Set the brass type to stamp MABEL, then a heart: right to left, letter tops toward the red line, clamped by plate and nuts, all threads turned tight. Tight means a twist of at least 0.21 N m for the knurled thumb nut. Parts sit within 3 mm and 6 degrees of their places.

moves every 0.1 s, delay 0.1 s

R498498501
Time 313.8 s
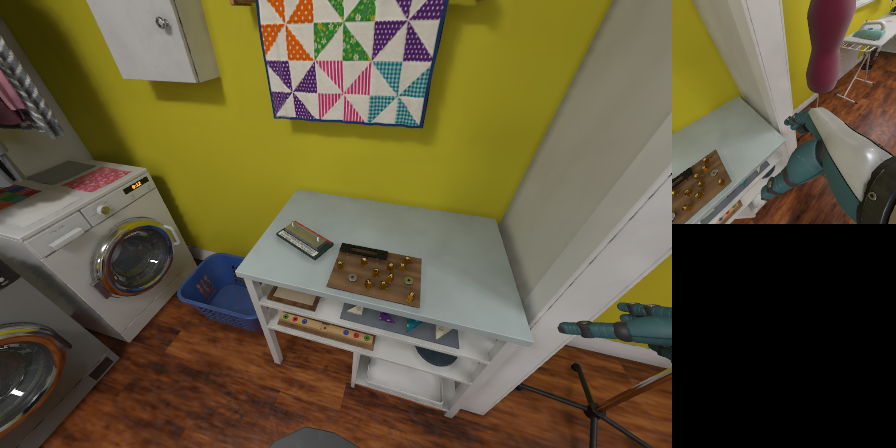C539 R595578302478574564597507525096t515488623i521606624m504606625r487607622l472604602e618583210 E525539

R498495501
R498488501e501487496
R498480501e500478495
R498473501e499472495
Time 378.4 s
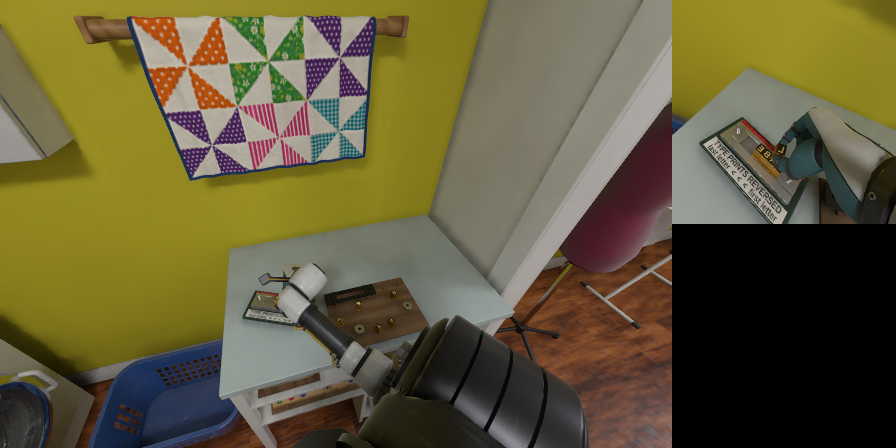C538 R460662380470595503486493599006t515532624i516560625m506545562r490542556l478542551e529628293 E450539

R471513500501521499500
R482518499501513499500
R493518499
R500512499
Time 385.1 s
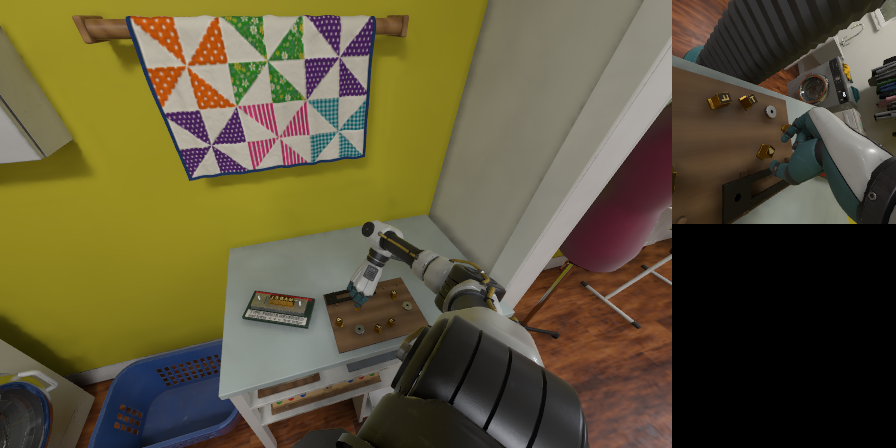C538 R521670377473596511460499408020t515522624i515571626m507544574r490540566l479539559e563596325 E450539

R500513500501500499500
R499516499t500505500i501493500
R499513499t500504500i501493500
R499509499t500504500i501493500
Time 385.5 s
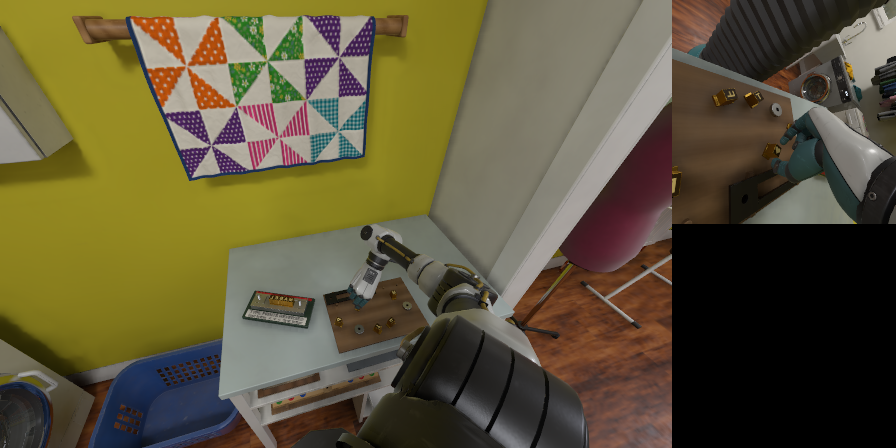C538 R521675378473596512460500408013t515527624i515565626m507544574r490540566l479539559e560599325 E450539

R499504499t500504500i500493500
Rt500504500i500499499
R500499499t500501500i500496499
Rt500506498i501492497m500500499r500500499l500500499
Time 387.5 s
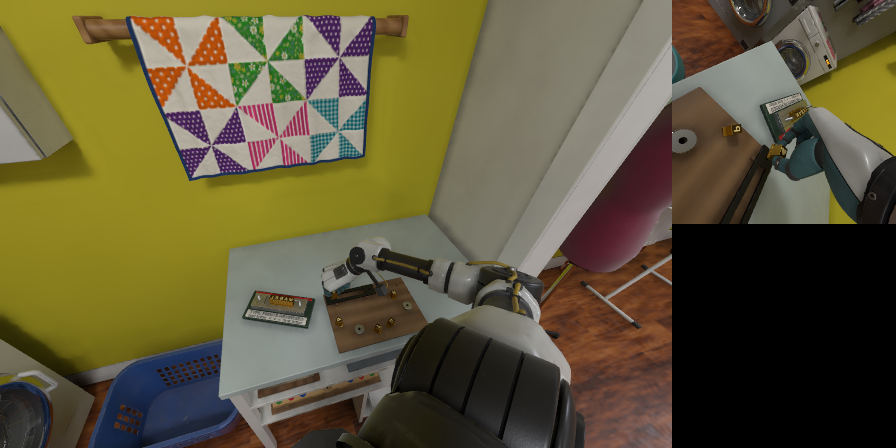C538 R500664379489596526406499466007t515530625i516558626m507545563r490541557l478541551e576591319 E450539

R469497501501531501500
R470497501501530501500
R471497501501530501500
R470497501501530500500
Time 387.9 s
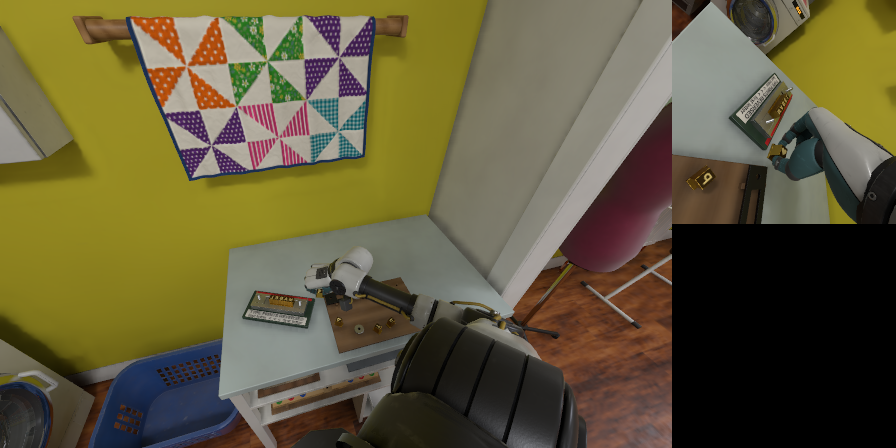C538 R487664379501596529401496514007t515530625i516558626m507545563r490542556l478542551e567609308 E450539

R470497501501530500500
R470498501501531500500
R472499501501531500500
R471498501501530500500
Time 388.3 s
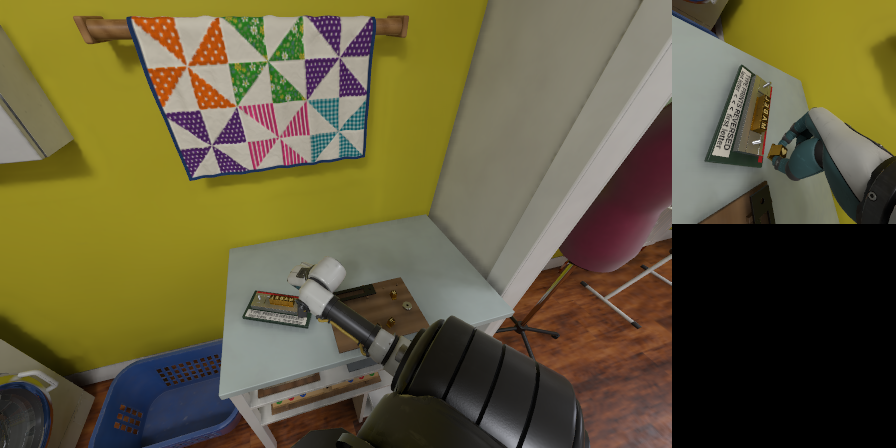C538 R476663380511596527416495553007t515530625i516558626m507545563r490542556l478542551e544625297 E450539

R471498501501530500500
R471497501500530499500
R471497501500530499500
R471497501501530500500
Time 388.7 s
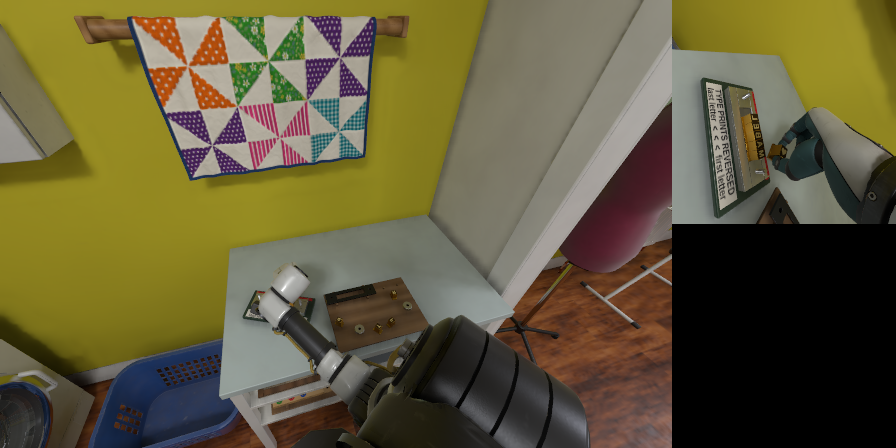C538 R465663381521596520445494584007t515530625i516558626m507545563r490542556l478542551e519628291 E450539

R471497500502530500500
R471496500502530500500
R472497501501529500500
R476505501501526500500
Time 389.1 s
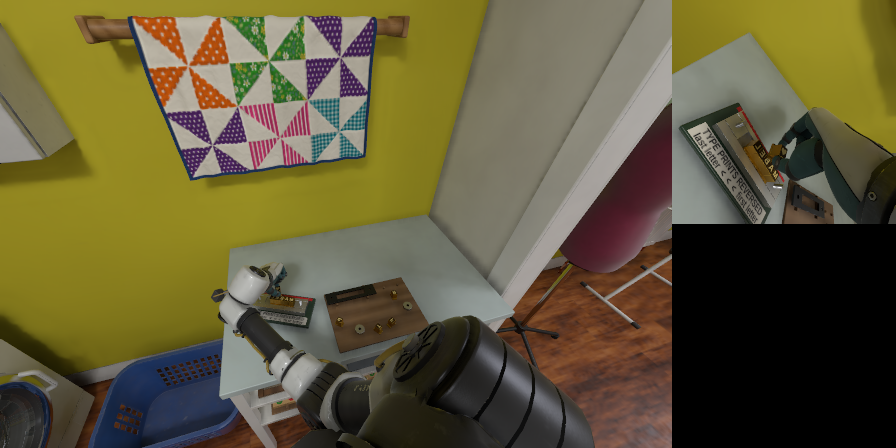C538 R454662381528595511485493599007t515530625i516558626m507545563r490542556l478542551e497623292 E450539

R480512501501522500500t502512496i502489496r500501500
R488518500500514500500
R496518499500506500500
R501512498
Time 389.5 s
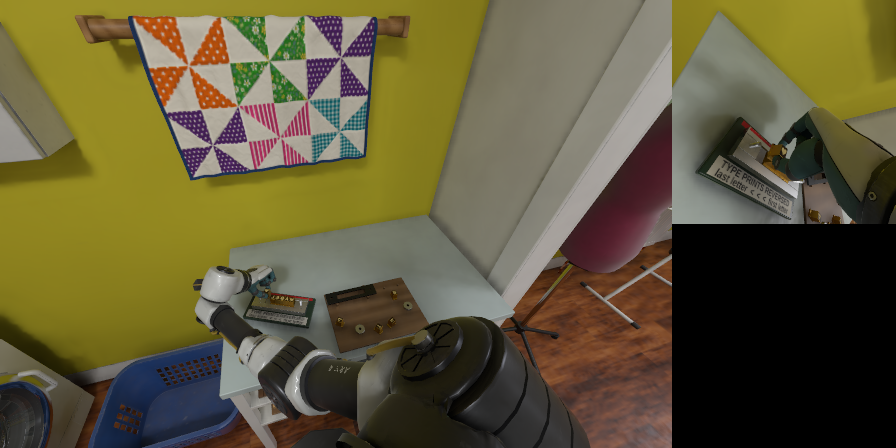C538 R446666382530595504514492599006t515530624i516558626m507545563r490543556l478542551e483612299 E450539

R501503498
hold
hold
hold
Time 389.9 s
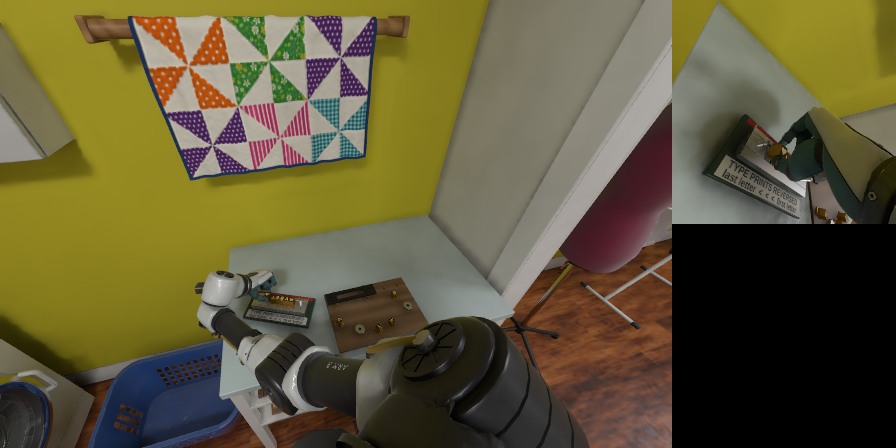C538 R446670382530595503517492598006t515531624i516558626m507545563r490543556l478542551e483612299 E450539

R500499500500501500500
R500500500501502500500
R501500500
R501501498
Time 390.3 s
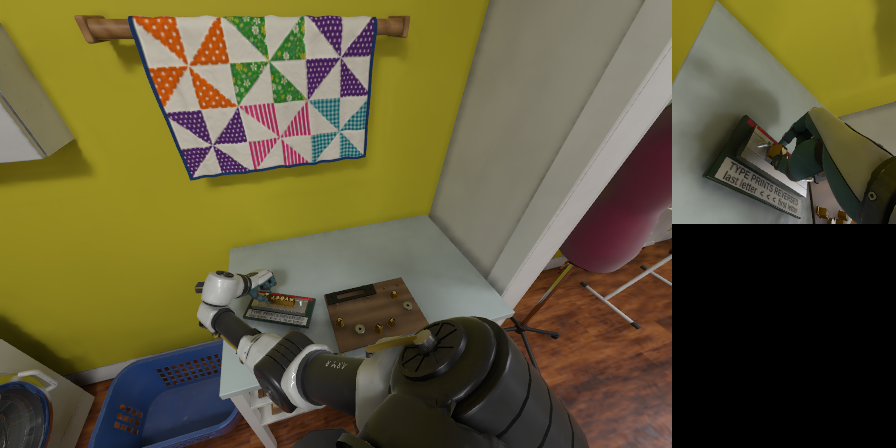C538 R446671382530595503518492598006t515531624i516558626m507545563r490543556l478542551e482611300 E450539

R502501498
R502501498
R501500497
hold
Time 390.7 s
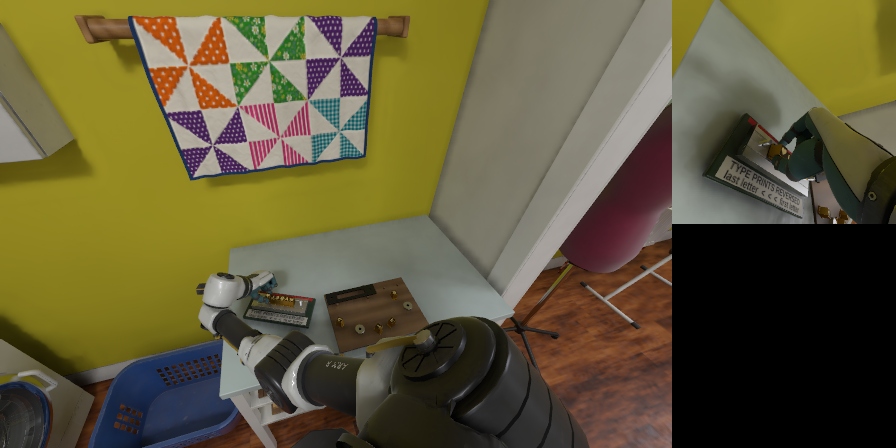C538 R446672382530595503519491598006t515530624i516558625m507545563r490543556l478542551e482611300 E450539

R500500496499500500500
R500500496498500500500
R500500498496500500500
R500500500494500501500
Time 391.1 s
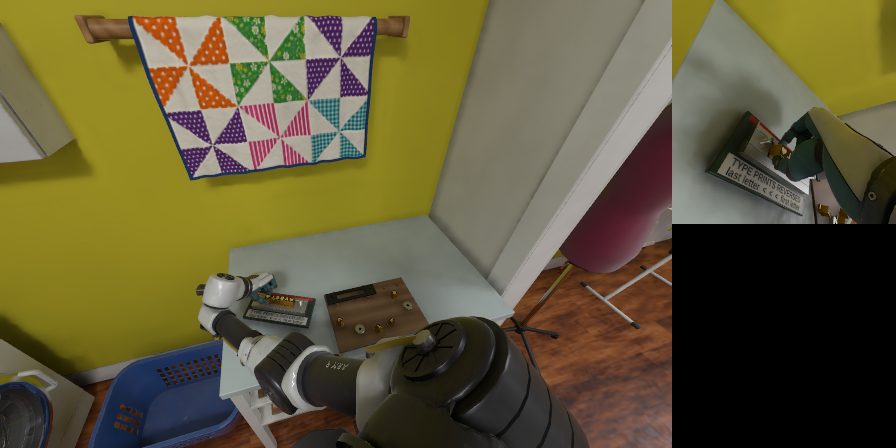C538 R446672381530595501518493598006t515531624i516559626m507545563r490543556l478542551e482611300 E450539

R500499501494500501500
R500499501
hold
hold
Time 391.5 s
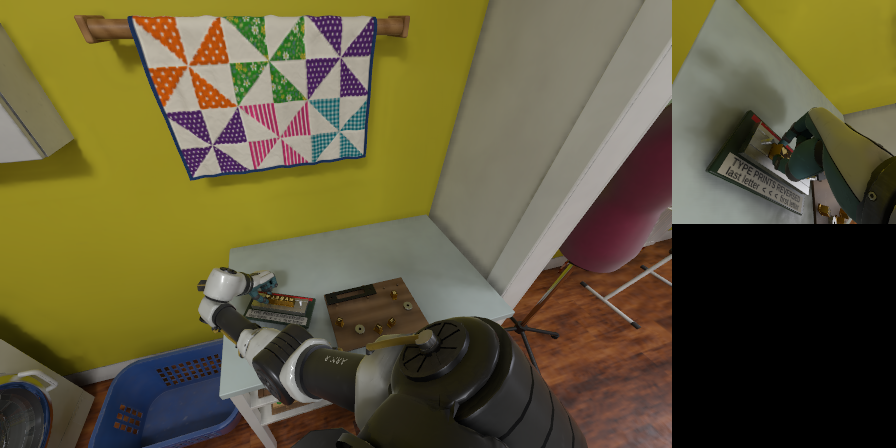C538 R446673382529595495518500598006t515531624i516559626m507545563r490543556l478542551e481609302 E450539

R501498500t501509498i501491498
Rt500503499i500497499
R501497500t500499500i500501500
R500494499t500497500i500503500
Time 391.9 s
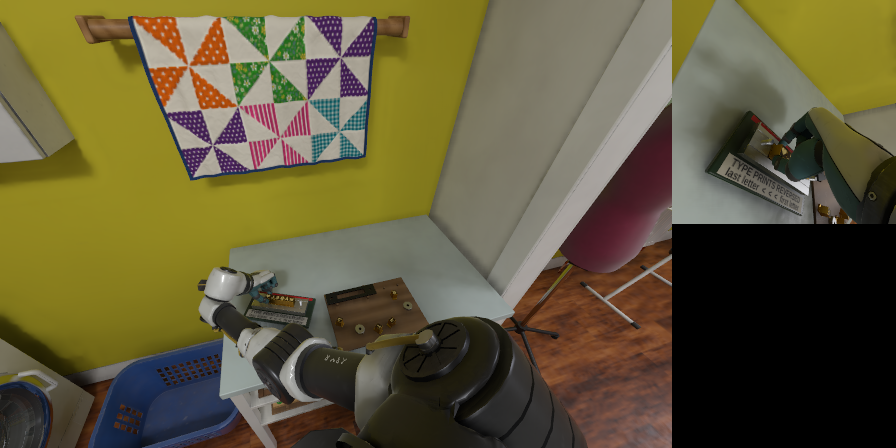C538 R446673382529595495518500598007t515530624i516559626m507545563r490543556l478542551e481609303 E450539

R500485499t500496500i500505500
R500475498t500491500i499512499m500498503r500499502l501498503
R500472498t500492500i499510500m500499503r500498506l500499503
R500475498t500497500m500499507r500499504l501498505
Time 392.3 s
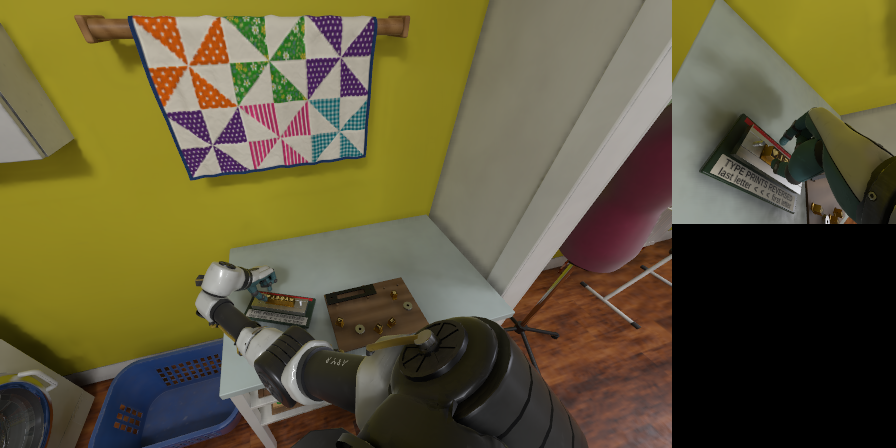C538 R446668382529595495518499598015t515525624i516565626m507545563r490543557l478542552e482610302 E450539

R500484499499501500500t500501500i500501500m499500506l500499503
Rm499500506r500498503l500500502
R500497499500500500500m500500505r500498504l500500502
Rm500500502
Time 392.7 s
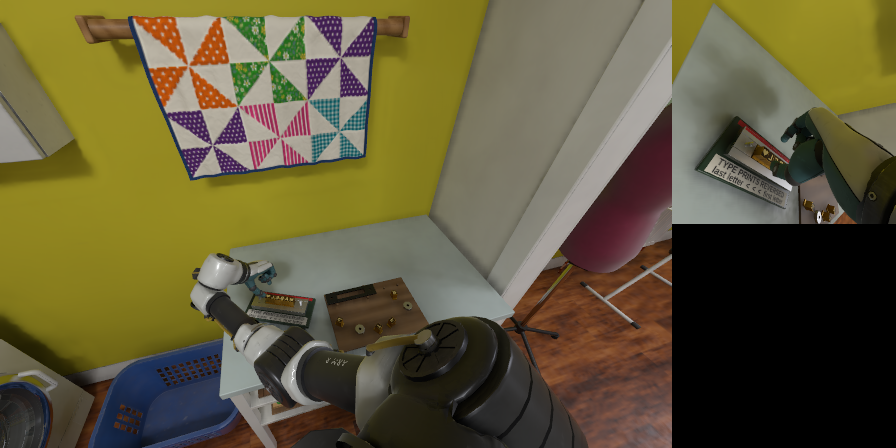C538 R446662382529595494519500598020t515522624i515571625m506543571r490540562l478540556e482610302 E450539

Rm500500502
Rt500499501i500502501m500500502l500500501
Rt500492502i501510502m499500510
Rt500480502i502519502m498513534
Rt500472499i505528499m498542547r500501501l501500501
